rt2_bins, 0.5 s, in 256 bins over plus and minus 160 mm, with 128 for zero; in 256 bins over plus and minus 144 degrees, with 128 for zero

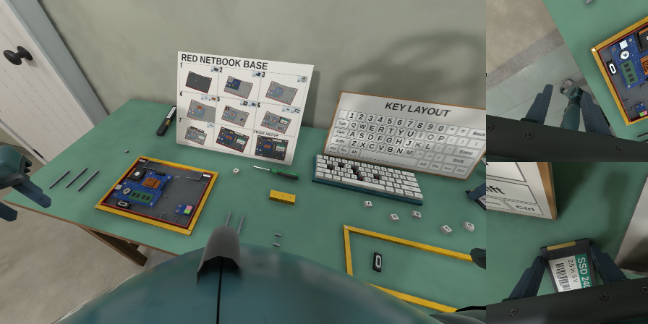R 345 -725 836, 1 1 -100, 3 -100 -1, 69. L 323 390 972, 0 0 -100, 44 -90 0, 43. Base. Head -5 48. Camera 108 -7 1301, 67 -6 -74, -9 -100 0

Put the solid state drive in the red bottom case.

0 129 140 172 128 128 130 118 128 128 128 128 128 128 155 128 128 128 128 128
